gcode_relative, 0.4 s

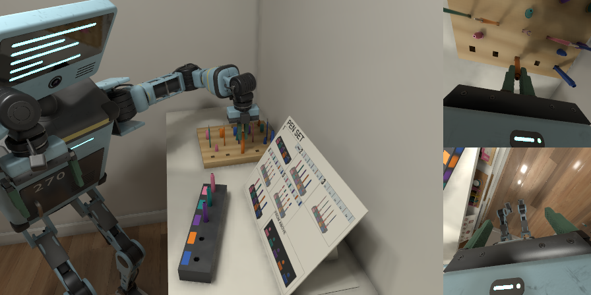R 347 -115 1065, 0 0 -100, 0 -100 0, 110. L 393 544 907, 0 0 -100, 67 74 0, 11. Base. Camera 952 -259 1489, -54 65 -54, 79 62 -4

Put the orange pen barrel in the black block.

T2 G91 G1 X17.1 Y-33.6 Z35.6 A0.0 B0.0 C0.9 S0.3
